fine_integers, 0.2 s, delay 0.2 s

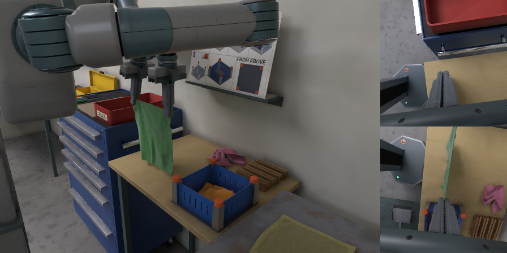R 439 -39 1123, 0 0 -100, 99 12 0, 2. L 411 190 1119, -3 29 -96, 99 13 0, 2. Base. Camera -32 -847 1428, 54 77 -36, 82 -57 1
43925,-3890,112315,20779,23501,1,194,41145,19047,111906,-19234,-21857,-2870,192,0,0,0

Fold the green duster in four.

43546,-2556,111920,20765,23510,-5,0,40711,20258,111524,-19244,-21846,-2874,0,-24,15,4
